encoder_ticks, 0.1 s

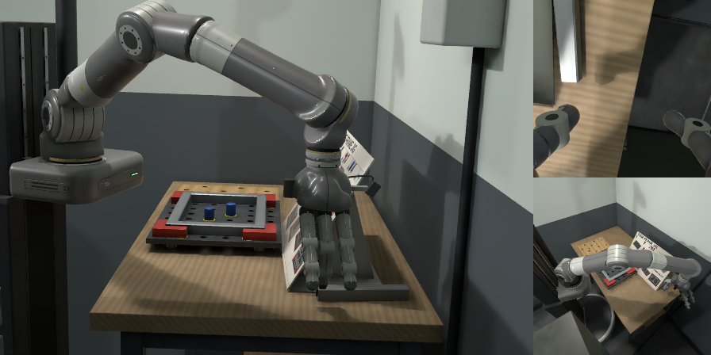R joints 34 54 26 62 -45 82 32, 717 -249 81, -1 0 -100, 42 -91 -1, 90, tips 0 -58 176, 30 125 157, 0 55 178, -30 125 157. Torso joints 718. Base. Camera 1007 -1409 483, -31 93 -21, 95 33 4
2433,2663,2338,2751,1533,2977,2409,90,0,-58,176,30,125,157,0,55,178,-30,125,157,718,0,0,2048

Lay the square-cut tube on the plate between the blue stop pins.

2361,2736,2318,2618,1516,3031,2401,90,0,-58,176,30,124,157,0,55,178,-30,124,157,718,0,0,2048
